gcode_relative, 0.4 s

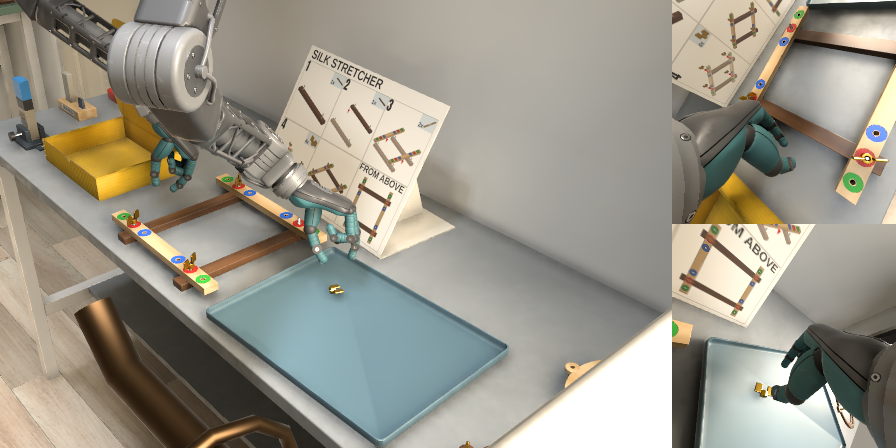R 142 -329 870, -4 -31 -95, 90 -42 10, 20, tips 15 23 124, 15 71 126, 7 43 74, -10 40 66. L -8 79 862, -40 14 -90, -85 31 43, 10, tips 15 -29 124, 16 -64 125, 6 -43 74, -10 -40 66. Base. Camera -451 -1297 1599, 45 74 -51, 85 -52 0

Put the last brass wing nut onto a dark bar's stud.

T1 G91 G1 X-6.7 Y-10.7 Z-13.2 A-3.9 B6.7 C6.9 S20.0
T2 G91 G1 X0.0 Y0.0 Z0.0 A0.0 B0.0 C0.0 S10.1
